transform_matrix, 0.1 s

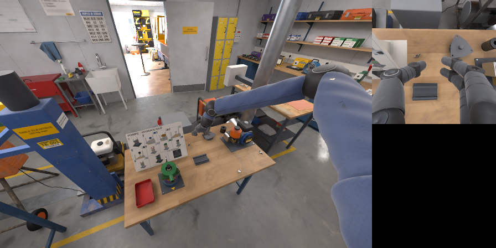R 871 -104 186, 47 8 -88, 28 -96 6, 34, tips 0 -30 176, 15 26 178, -15 26 178. Base. Camera 143 -5 883, 77 1 -63, 2 -100 0
matrix: 0.840 0.275 0.468 0.871 0.270 -0.959 0.079 -0.104 0.471 0.060 -0.880 0.186; gripper: 0.034; thumb: 0.000 -0.030 0.176; index: 0.015 0.026 0.178; middle: -0.015 0.026 0.178
base: 0.000 0.000 0.000

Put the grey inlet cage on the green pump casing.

matrix: 0.944 0.146 0.298 0.913 0.143 -0.989 0.032 -0.134 0.299 0.012 -0.954 0.174; gripper: 0.033; thumb: 0.000 -0.028 0.177; index: 0.015 0.027 0.178; middle: -0.015 0.027 0.178
